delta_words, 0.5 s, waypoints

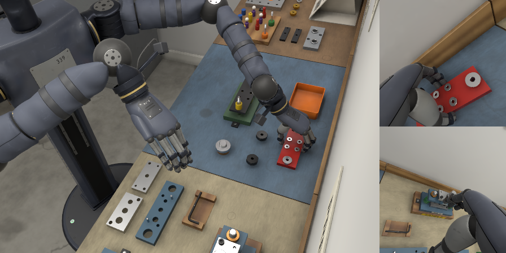R -106 602 487, 0 100 0, 68 0 -73, 96, tips 15 -12 123, 21 106 124, 4 106 125, -13 107 122, -28 104 102. L 234 898 699, 1 100 -1, -91 2 42, 54, tips 15 -12 125, 24 -81 126, 6 -81 126, -10 -42 56, -22 -41 51. Camera 915, -7 74 66, 100 10 0

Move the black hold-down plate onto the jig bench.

R left 1 tipaway 0 L left 1 down 3 away 1 tipaway 1 tipleft 2 open 17t501507500i500492500m500492499r500501504l500500505
